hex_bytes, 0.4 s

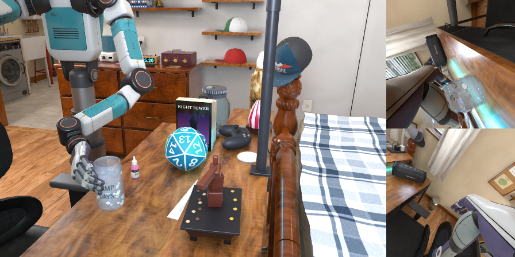R -597 45 794, 0 100 0, -25 0 -97, 93, tips 15 -10 122, 21 103 119, 4 105 123, -13 105 119, -28 101 98. L -240 444 784, 88 42 -23, 25 0 97, 68, tips 14 -5 122, 21 -88 123, 4 -89 123, -12 -89 120, -28 -98 100. Camera 515, 0 34 94, 100 0 0

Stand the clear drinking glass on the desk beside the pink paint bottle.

8008008008008008000008008008008008008008008008008008008008008008008057F78028008008003938068E580C80D7A27FF7F37B380B8077C47FE7FF7E77ED
